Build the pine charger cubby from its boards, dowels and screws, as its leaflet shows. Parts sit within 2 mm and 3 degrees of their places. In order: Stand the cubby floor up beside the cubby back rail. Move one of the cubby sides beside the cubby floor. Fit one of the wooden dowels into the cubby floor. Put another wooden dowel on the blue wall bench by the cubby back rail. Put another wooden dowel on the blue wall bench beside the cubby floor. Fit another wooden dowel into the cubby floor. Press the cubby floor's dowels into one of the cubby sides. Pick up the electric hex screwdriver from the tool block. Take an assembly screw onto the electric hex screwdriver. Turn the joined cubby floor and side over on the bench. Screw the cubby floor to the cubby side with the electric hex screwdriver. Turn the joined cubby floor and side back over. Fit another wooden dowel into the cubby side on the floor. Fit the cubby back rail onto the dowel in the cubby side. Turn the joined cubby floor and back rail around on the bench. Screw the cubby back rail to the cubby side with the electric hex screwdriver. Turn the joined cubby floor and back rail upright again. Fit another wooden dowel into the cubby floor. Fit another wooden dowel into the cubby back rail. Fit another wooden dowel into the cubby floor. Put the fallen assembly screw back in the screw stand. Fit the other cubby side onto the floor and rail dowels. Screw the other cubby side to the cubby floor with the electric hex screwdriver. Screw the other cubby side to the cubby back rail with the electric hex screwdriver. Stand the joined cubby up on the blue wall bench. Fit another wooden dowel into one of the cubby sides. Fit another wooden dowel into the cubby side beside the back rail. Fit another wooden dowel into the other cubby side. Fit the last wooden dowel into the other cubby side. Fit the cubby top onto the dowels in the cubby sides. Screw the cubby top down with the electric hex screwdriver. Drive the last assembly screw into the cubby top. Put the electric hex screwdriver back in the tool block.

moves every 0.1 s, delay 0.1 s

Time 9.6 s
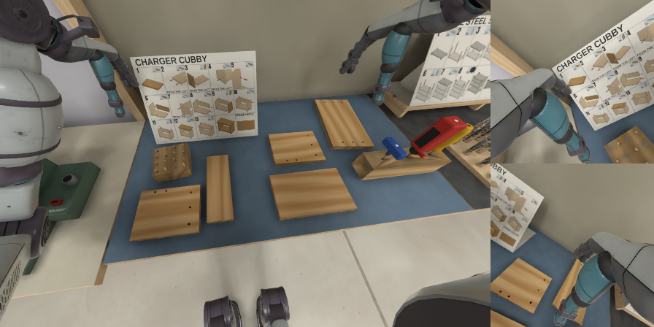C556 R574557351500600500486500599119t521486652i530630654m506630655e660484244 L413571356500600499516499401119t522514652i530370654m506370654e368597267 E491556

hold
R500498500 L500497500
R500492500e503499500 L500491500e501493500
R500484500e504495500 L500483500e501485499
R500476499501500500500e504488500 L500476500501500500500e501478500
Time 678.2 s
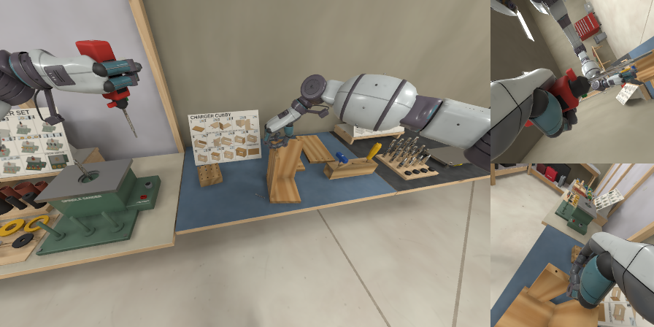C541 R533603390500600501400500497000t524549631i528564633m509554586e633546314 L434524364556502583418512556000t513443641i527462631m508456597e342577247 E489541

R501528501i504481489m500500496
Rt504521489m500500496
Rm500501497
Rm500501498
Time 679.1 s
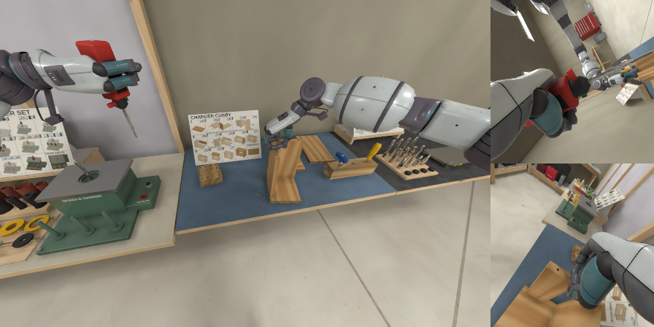C541 R534604391500600501400500497000t524549629i528565631m509554584e633546314 L434524364556502583418512556000t513443641i527462631m508456597e342577247 E489541

R492488502500499500500t501490504i498511504
R483482504502499500500t500490504m500500503
R469494505503499500500t500496501i500501500m500500504e481495515
R457512508504499501500t500500501e474501520
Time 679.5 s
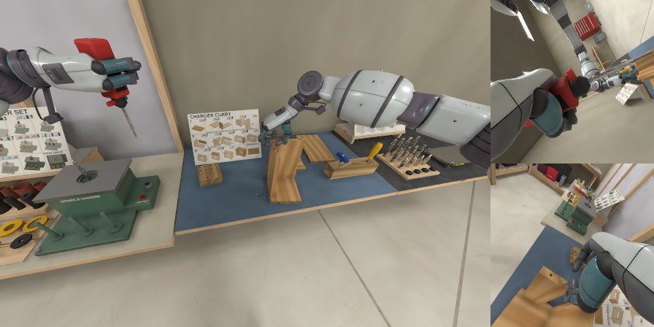C542 R529600391501600502400501496007t524539633i526577635m509554590e631544314 L434524363556502582418512556000t513443641i527462631m508456597e342576246 E489541

R451524510504499501500t500501500e470507522
R451528512504499501500e469511522
R451526512504499501500t500501500e467510521
R452525511505498501500e466511520
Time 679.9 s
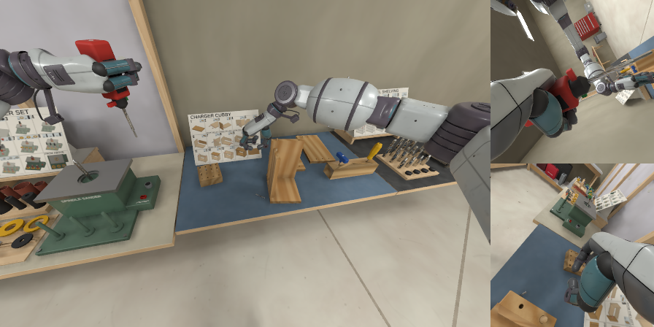C542 R510609396500600506400500494006t524539633i527577635m509554593e620546323 L434524363556502583418512556000t513443641i527462631m508456597e342576246 E489541

R451524510505498501500e464511519
R451526509505499501500e463513518
R451526510505499501500e461512517
R451526511505499501500e460512515
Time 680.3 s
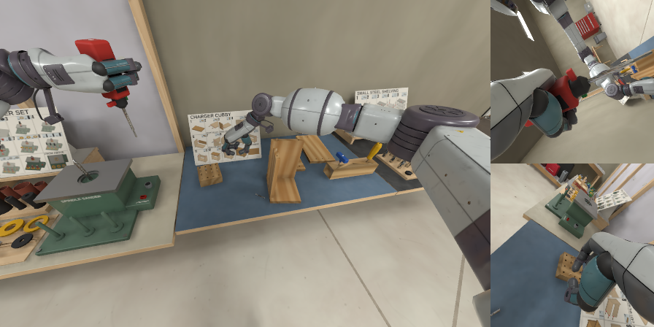C542 R490619401499599512400500492005t524540634i527577635m509554593e605551332 L434524364556502583418512556000t513443641i527462631m508456597e342577246 E489541

R451526511505499501500e458514514
R451526511505499501500e457514513
R452525511505499501500e456515511
R452525510505499501500e454515510
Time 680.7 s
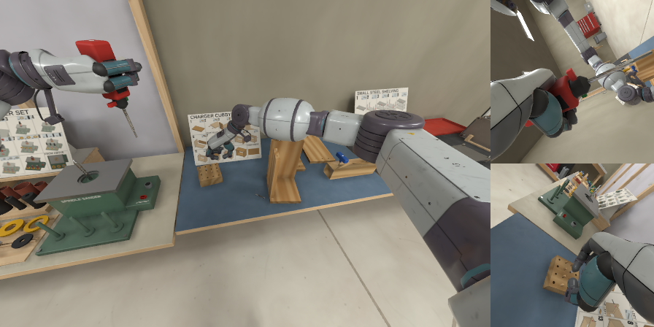C542 R470630406498599517401500490005t524540634i527577635m509554593e587556338 L434524364556502583418512556000t513443641i527462631m508456597e342576246 E489541

R451524511505499501500e453515507
R451526511505499501500e451516505
R452526511505499501500e451517502
R457526510505499501500e454517500
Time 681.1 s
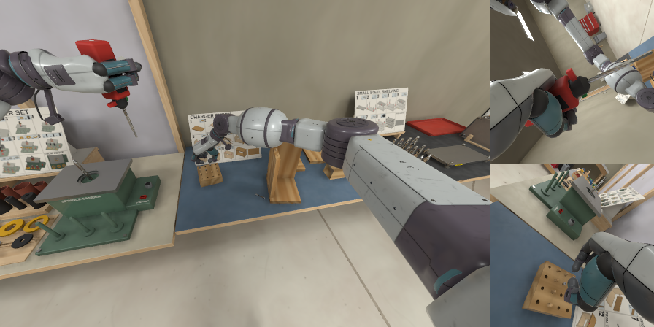C542 R450640411497597522401500488005t524540634i527577635m509554593e568563341 L434524364556502583418512556000t513443641i527462631m508456597e342577246 E489541

R471527506
R487527503
R498517502
R501506500
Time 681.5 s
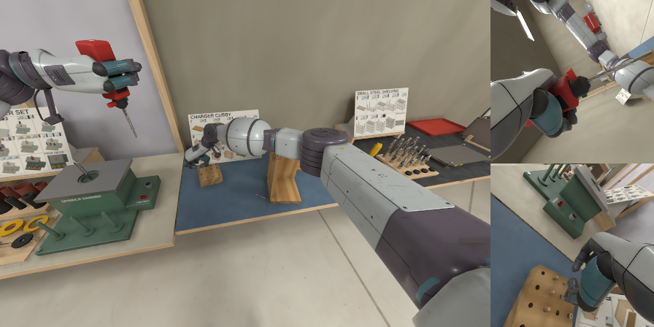C542 R440651413497597525401500487005t524540634i527577635m509554593e553570340 L434524364556502583418512556000t513443641i527462631m508456597e343577246 E489541

hold
hold
hold
hold
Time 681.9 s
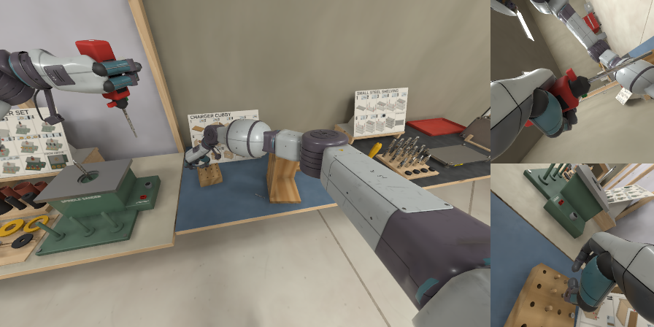C542 R440651413497597526401500488005t524540634i527577635m509554593e553571340 L434524364556502583418512556000t513443641i527462631m508456597e342577246 E489541

R499504506
R498506510
R498506508
hold
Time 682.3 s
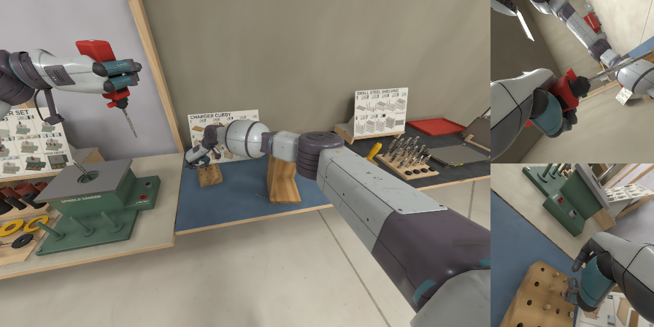C542 R439653416496597525401500488005t524540634i527577635m509554593e550572340 L434524364556502583418512556000t513443641i527462631m508456597e342577246 E489541

hold
hold
R501505500
R500511500
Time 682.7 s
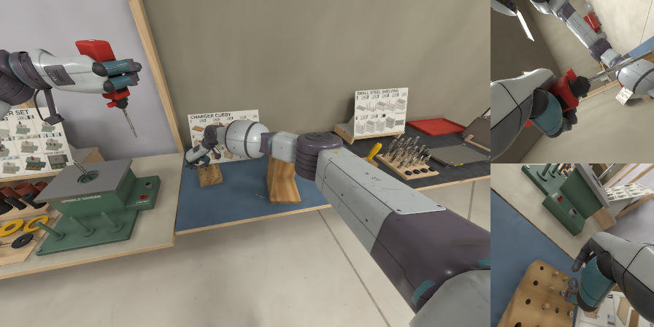C542 R440653416497597526401500488005t524540634i527577635m509554593e550573340 L434524364556502582418512556000t513443641i527462631m508456597e342577246 E489541

R500514500
R499510501
hold
R500502499
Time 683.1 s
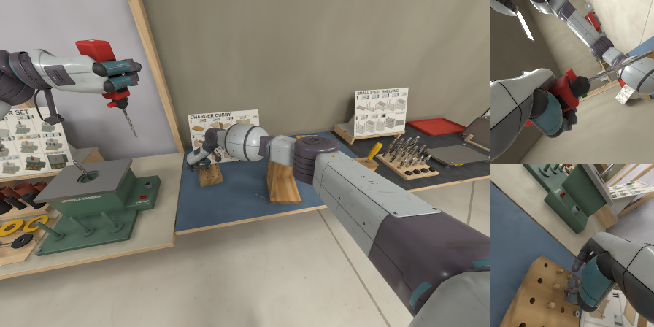C542 R440658416497597526401500488005t524540634i527577635m509554593e548576339 L434525364556502583418512556000t513443641i527462631m508456597e342577246 E489541

hold
hold
Rt500501500i500498500
Rt500505500i500495500
hold
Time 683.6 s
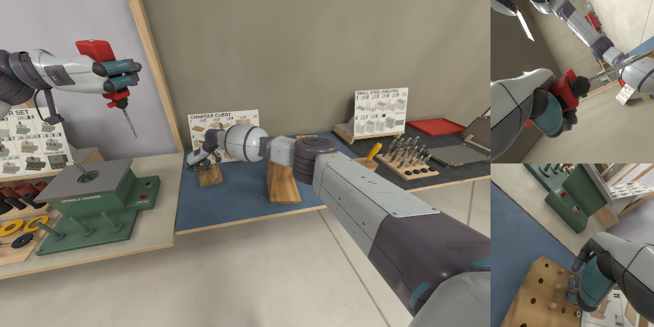C542 R440658416497597526401500488005t524540634i527577635m509554593e548576339 L434524364556502583418512556000t513443641i527462631m508456597e342577246 E489541

Ri501495500
Rt500503500i501495500
Rt500503500i501495500
Rt500504500i500495500
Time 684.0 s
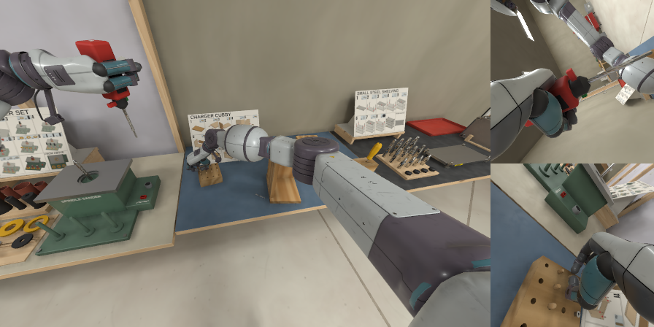C542 R440658416497597526401500488000t524545634i527570635m509554593e548576339 L434524364556502582418512556000t513443641i527462631m508456597e342577246 E489541

Rt500500499i500499500
Rt501502498i501498498m500500499
R500500500i501497498m500500497
Rt501504498m500499496
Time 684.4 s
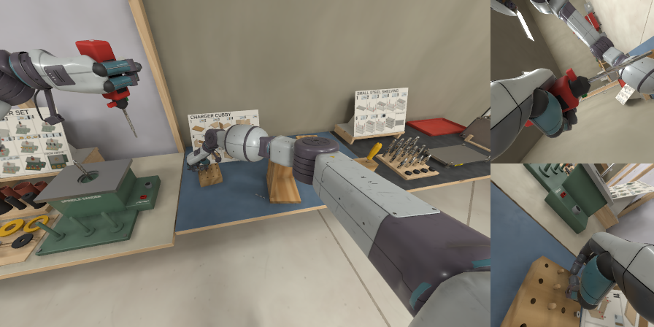C542 R440658416497597526401500488000t524546633i528568636m509554593e548576339 L434525364556502582418512556000t513443641i527462631m508456597e342577246 E489541

Ri500496498m500500496
Rt500505498m500500496
Ri501495498m500500496
R500499500t501506497m500500496
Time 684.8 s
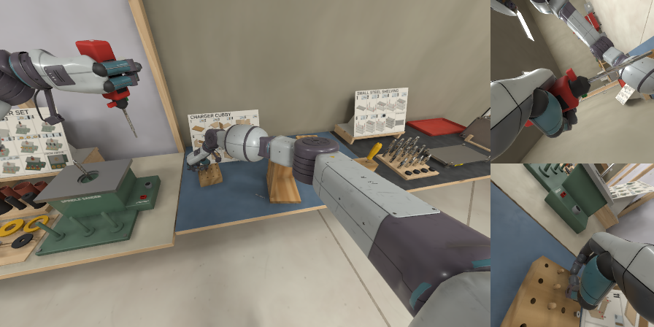C542 R440658416497597526401500488000t524546633i527568635m509554588e548576339 L434525364556502582418512556000t513443641i527462631m508456597e342577246 E489541

R500494500i501494497m500500497e501493502
R500488500t501507497i501493497m500501497
R501480500
R503476499t501509496i501492496m500501497
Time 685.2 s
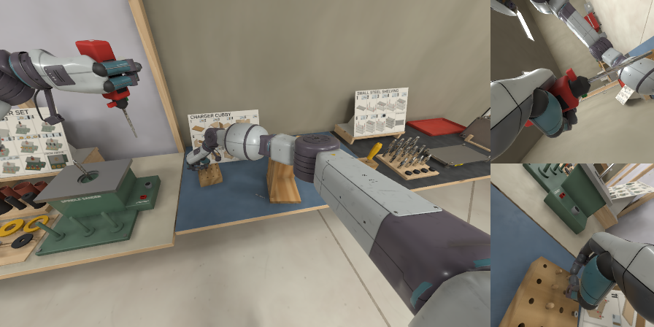C542 R440656416497596526401500488000t524546633i528567635m509554584e549574339 L434524364556502582418512556000t513443641i527462631m508456597e342577246 E489541

R517471498500501500500
R533467497500502500500m500501497e542476505
R546466496500503500500e553474503
R549467495499503500500e553477499
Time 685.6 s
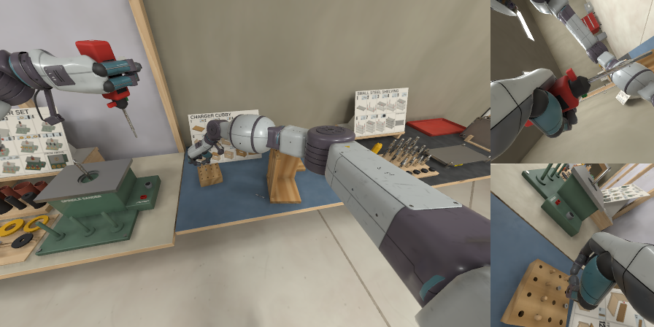C542 R446644415497596527401500489000t524546634i527567636m509555580e559567341 L434525364556502582418512556000t513443641i527462631m508456597e343577246 E489541

R550470495499503500500e552480496
R549469496499503500500e550480493
R548470495499503500500e548481491
R548469495499503500500e546482489
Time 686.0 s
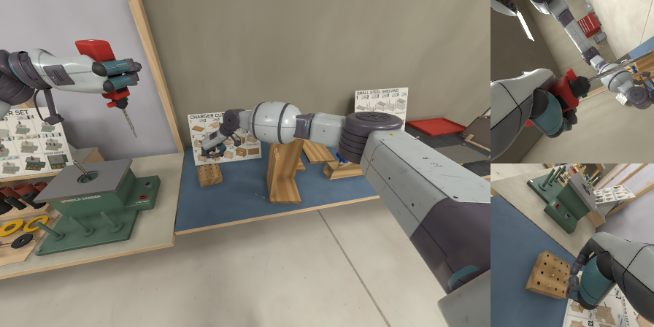C542 R465631413498596527400500493000t524546634i527567636m509556579e581557339 L434524364557502582418512556000t513443641i527462631m508456597e342577246 E489541

R550470495499503500500e545483487
R550469496499503500500e544483485
R549469496499503500500e541484484
R549470495499503499500e540486482
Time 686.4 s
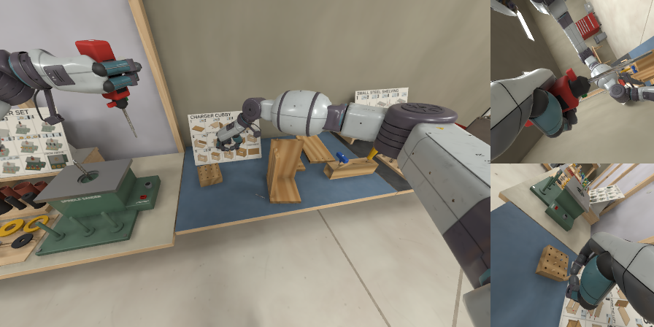C542 R485618411499596527400499498000t524546634i527567636m509556579e600550334 L434524364557502582418512556000t513443641i527462631m508456597e342577246 E489541

R549469496499503499500e539486480
R549468496500503500500e538486479
R549469495499503500500e536487478
R549469495499504500500e533488478
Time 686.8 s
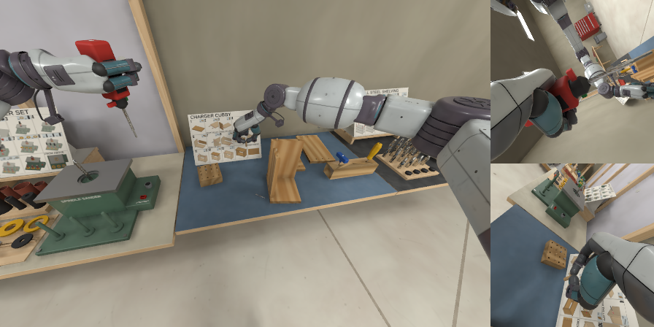C542 R505606409500596527400499502000t524546634i527567636m509556579e616544326 L434524364557502582418512556000t513443641i527462631m508456597e342577246 E489541

R549470496499504499500e532489477
R550472497500504500500e531490476
R552477499499505500500e530493475
R554480502499507500500e528493475
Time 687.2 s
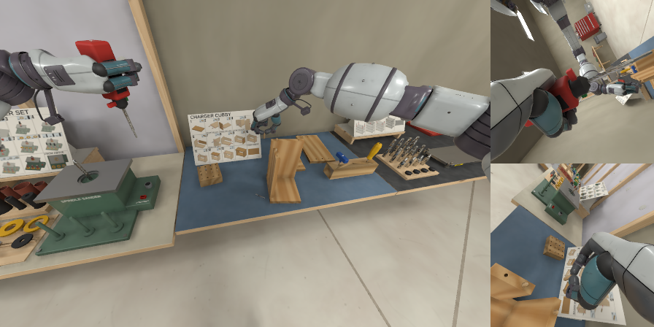C542 R525594407501596527400499507000t524546634i527567636m509556579e630540316 L434525364557503582418512556000t513443641i527462631m508456597e342577246 E489541

R556489503499509500500e526498476
R556494505500510500500i502491495m500500499e525499475
R555498507500511500500e523499475
R551502507500511500500
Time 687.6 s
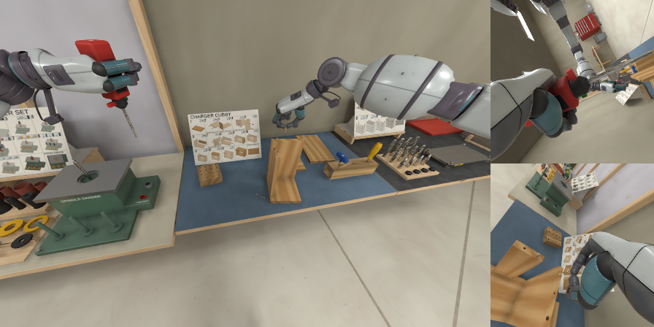C542 R548588408504596526402499519000t524546634i527567636m509556579e641538305 L434524363556502582418512556000t513443641i527462631m508456597e342577246 E489541

R535514505500508499500t501508497i501493496
R518521503
R504517501i501492495
R501506501500500500500t502507497i502493496
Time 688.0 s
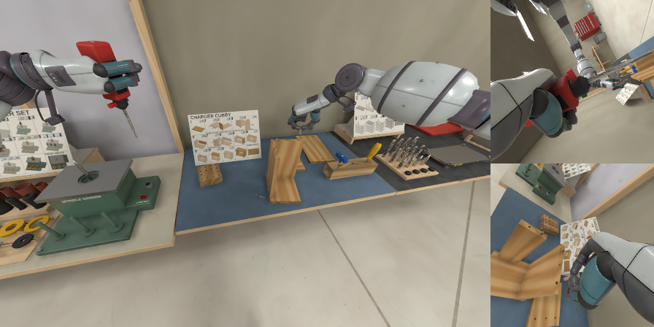C542 R563593410507596526405499530000t524546634i527567636m509556578e646541299 L434525364556502582418512556000t513443641i527462631m508456597e342577246 E489541

R499500500t501504498i501496497
Rm500500501
R500500499
hold
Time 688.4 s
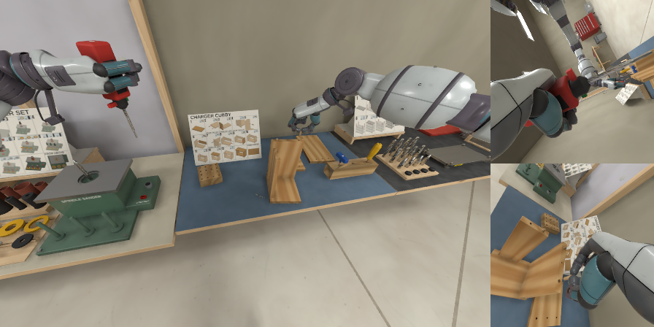C542 R563594410507596526405499530000t524546634i528567636m509556578e647541299 L434525364556502582418512556000t513443641i527462631m508456597e342577246 E489541

R501503500499500499500
R502507498497500498500
R502510499496500498500
R501510501497500499500
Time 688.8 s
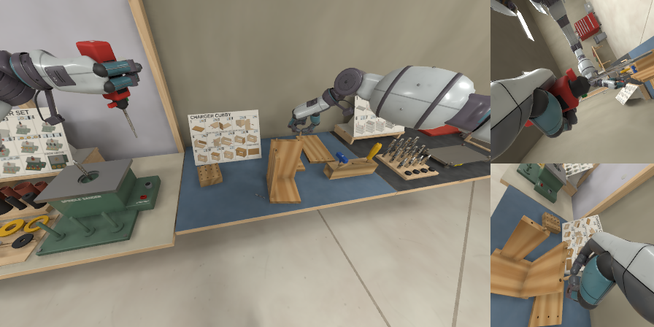C542 R564596410508597524405501530000t524546634i528567636m509556579e646541299 L434525364556502583418512556000t513443641i527462631m508456597e342577246 E489541

R499507502
hold
hold
hold
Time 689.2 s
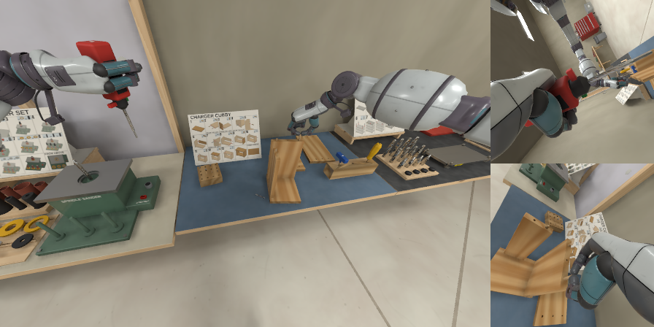C542 R564599410509597522405502530000t524546634i528567636m509556579e645542301 L434525364556502583418512556000t513443641i527462631m508456597e342577246 E489541

R500500500
R499500501499500500500
R499501502
R499502502
hold
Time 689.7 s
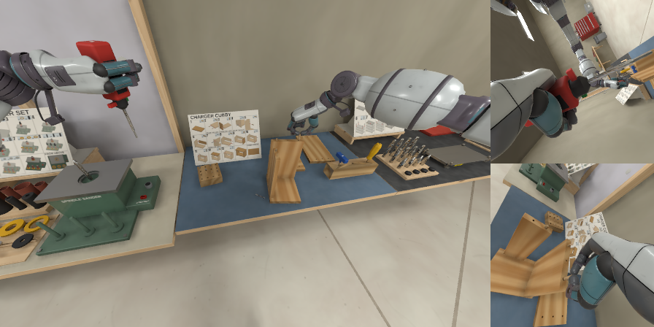C542 R563599410509597521405502530000t524546634i528567636m509556579e645542301 L434525364556502583418512556000t513443641i527462631m508456597e342577246 E489541

R500501500
R500501500
hold
R500502500
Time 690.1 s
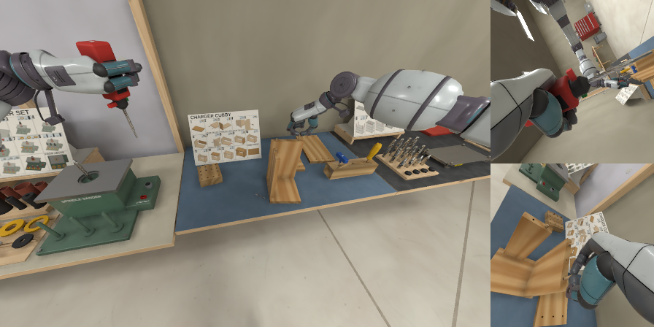C542 R563600411509597521405502530000t524546634i528567636m509556579e644542302 L434525364556502583418512556000t513443641i527462631m508456597e342577246 E489541

R500503500
R500504500
R500503500
Rt501505498
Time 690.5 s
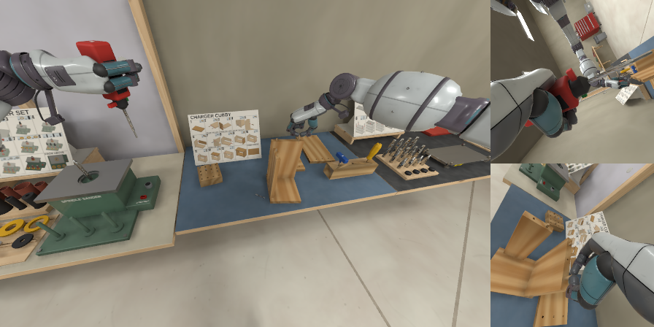C542 R563601411509597521405502530000t524546634i528567635m509556579e644543302 L434525364556502583418512556000t513443641i527462631m508456597e342577246 E489541

Rt501506497i501495497
Rt501507497i501494497
Rt501508497i501493497
Rt501506497i501495497
Rt500502499i500498499
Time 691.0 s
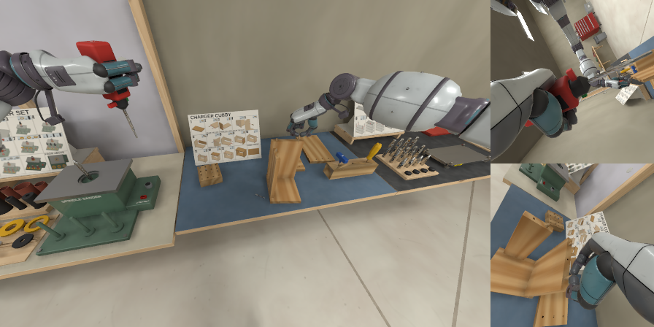C542 R563601411509597521405502530000t524546634i528567635m509556579e644543302 L434525364556502583418512556000t513443641i527462631m508456597e342577246 E489541

Rt500499500i500501500
hold
Rt500499500i500502500
Rt500499500i500502500
Rt500497500i499504500
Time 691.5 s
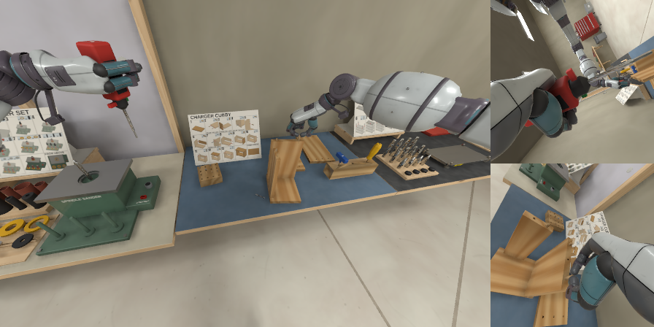C542 R563601411509597521405502530000t524544634i528568635m509556579e644543302 L434525364556502582418512556000t513443641i527462631m508456597e342577246 E489541

Rt500495499i499506500m500499504
Rt500495499m500500507
Rt501498499m500500507
R501500500499500500500t501501500m500500507
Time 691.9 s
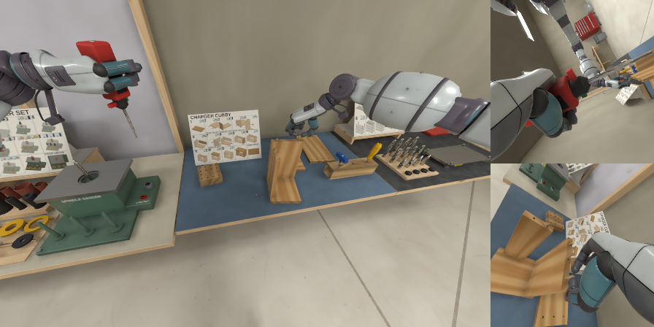C542 R563601411509597521405502530005t524540633i527574635m509555584e644543302 L434525364556502583418512556000t513443641i527462631m508456597e342577246 E489541

R501499500494501502500t500502500m500499506e495496506
R501497501489501504500m500499505
R500496502486501505500
R500496502486501505500m500500502
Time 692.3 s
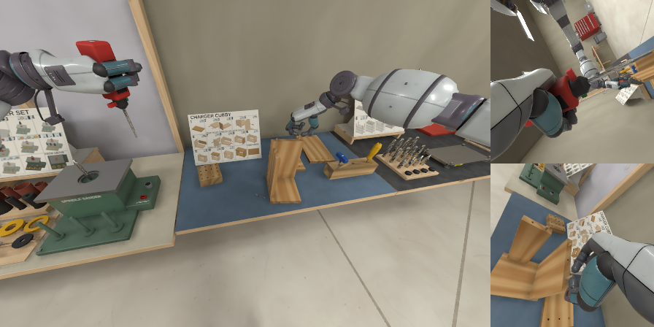C542 R563600410505599511405502530003t524541633i527575635m509554591e643542304 L434525364556502583418512556000t513443641i527462631m508456597e342577246 E489541

R500497501491500503500
R500499501496500501500
R500500499
hold
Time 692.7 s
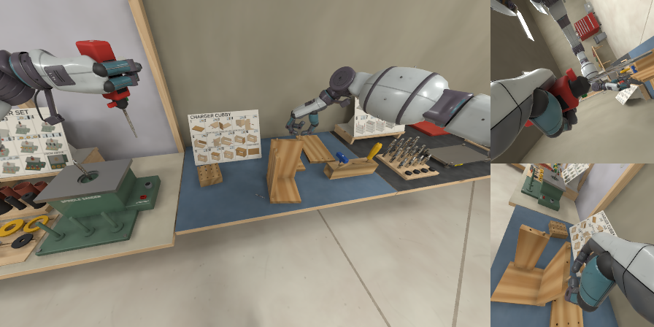C542 R563600410501600500405501531003t524541633i527575635m509554593e639542307 L434525364556502583418512556000t513443641i527462631m508456597e342577246 E489541

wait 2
Rt500503500i500497500
Rt500505500i500495500
hold
Rt500504500i500495500
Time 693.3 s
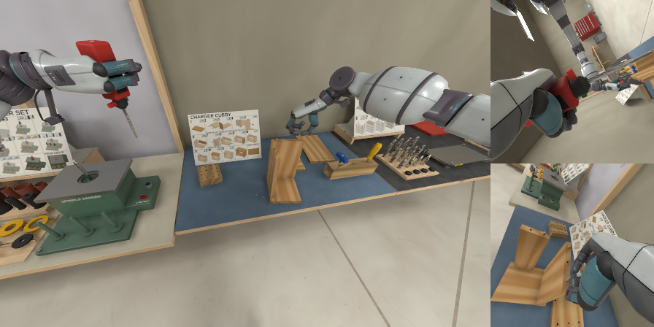C542 R563600410502600500405502531000t524544633i527572635m509554593e639542308 L434525364556502583418512556000t513443641i527462631m508456597e342577246 E489541

Rt500503500i500495500
Rt500503500
Rt501503498i501496498m500500499
Rt502511493i502491493m500500496
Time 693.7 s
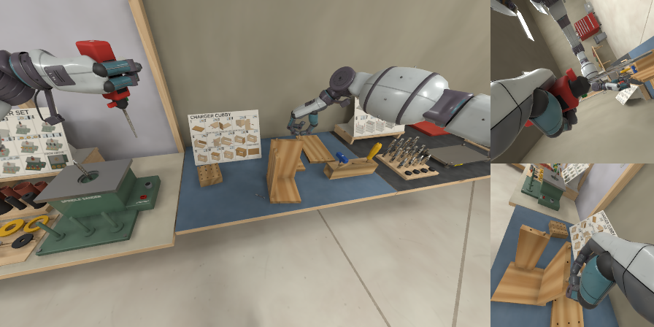C542 R563599410502600500405502531000t524547633i528567636m509554593e639542308 L434525364556502582418512556000t513443641i527462631m508456597e342577246 E489541

R500502500t503519488i504484488
R500505500t503521487i504482487m500500496
R500509500t504523486i505480486m500500496
R500515500m500500496
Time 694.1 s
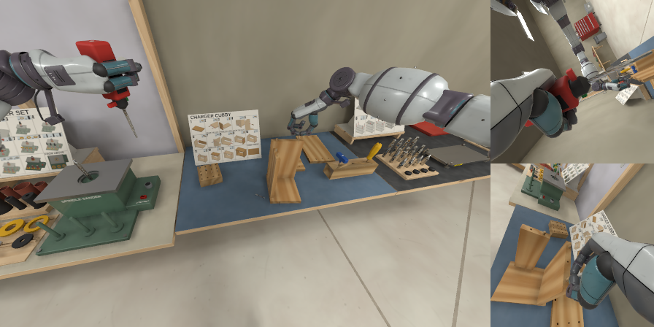C542 R563600410501600500405501531000t524547633i528567635m509555588e639543308 L434525364556502582418512556000t513443641i527462631m508456597e342577246 E489541

R500520501m500500496
R500523501m500500496
R500526500
R500530500t504523487m500500496e500507500
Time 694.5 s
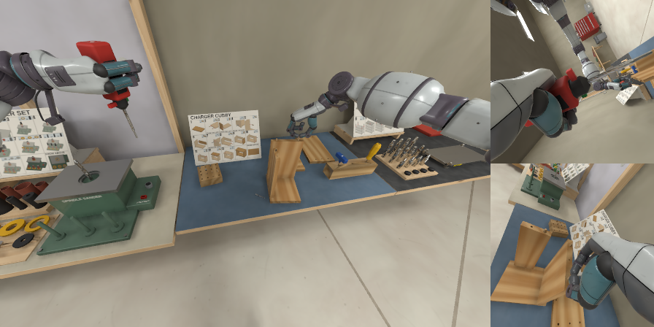C541 R563603411501600500405501531000t524547632i528567634m509555583e639544309 L434525364556502583418512556000t513443641i527462631m508456597e342577247 E489541

R500531500e500506500
hold
Ri504480489m500501498
Rt504522490i504481490
Rt503520492i503483492m500501500
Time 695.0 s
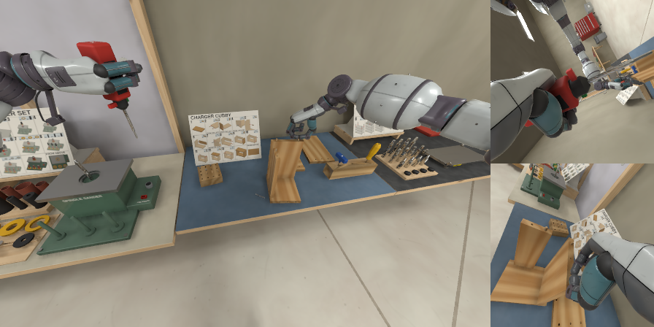C541 R563605412501600501405501531000t524546631i528566633m509555579e639544309 L434525364556502583418512556000t513443641i527462631m508456597e342577247 E489541

Rt503518493i503486493
Rt502515495i502488495m500500502
R500520500t501508498i501494498m500500501
R500509500t500500501i500499500m500500499
R500496500t500499501i498500500
R500481500t500499500i499501500
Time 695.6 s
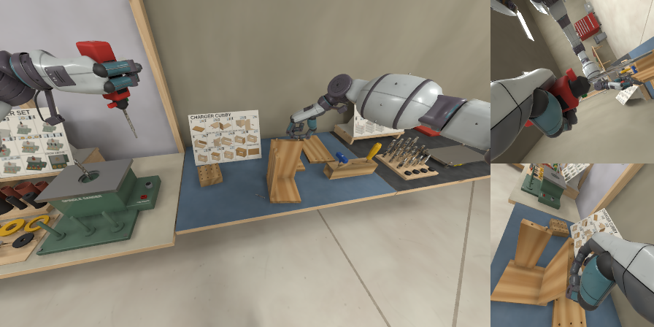C541 R563605411501600500405501531000t524546631i529566633m509556580e639544309 L434525364556502583418512556000t513443641i527462631m508456597e342577247 E489541

R500474500t501498500
R500482499t500496501i499506501m500499505
R500496498i499507502m500500507
Rt500498502m500500507
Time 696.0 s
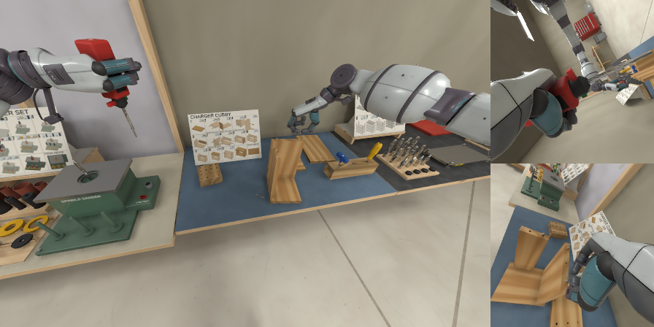C542 R563597410502600500405501531000t524544631i528568633m509555580e639542308 L434524364557502582418512556000t513443641i527462631m508456597e342577246 E489541

Rm499500508
hold
Rm500499506
R500501500i500501501m500500502
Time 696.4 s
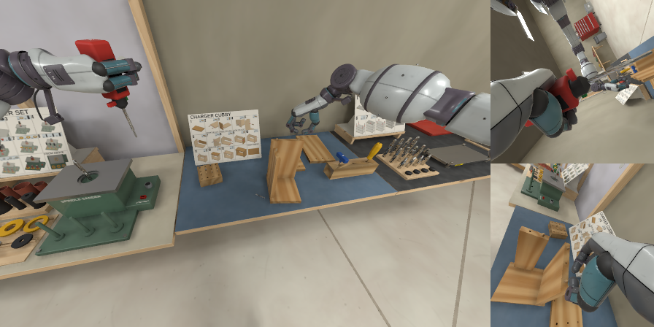C542 R563598410502600500405502531002t524542633i527574635m508555590e639542307 L434524364556502583418512556000t513443641i527462631m508456597e342577246 E489541

Rm500500502
hold
R500501500
hold
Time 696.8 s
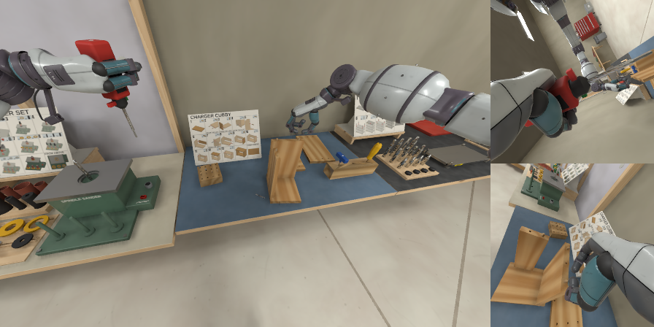C542 R563598411502600500405502531003t524542633i527575636m508555592e639542308 L434524364556502583418512556000t513443641i527462631m508456597e342577246 E489541

hold
R500496500e500495500
R500492500
R500492500
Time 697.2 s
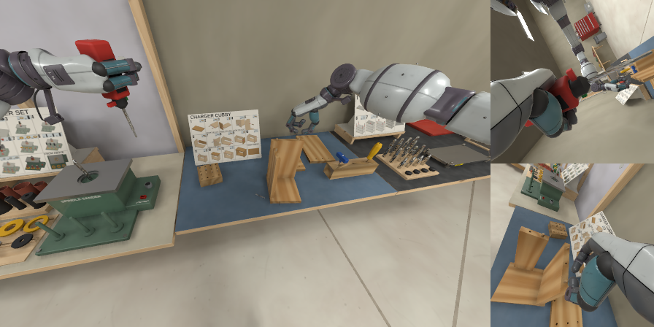C542 R563597410501600500405501531003t524542633i527575636m508555593e639542308 L434524363556502582418512556000t513443641i527462631m508456597e342576246 E489541

hold
hold
hold
B500500504
B500500515
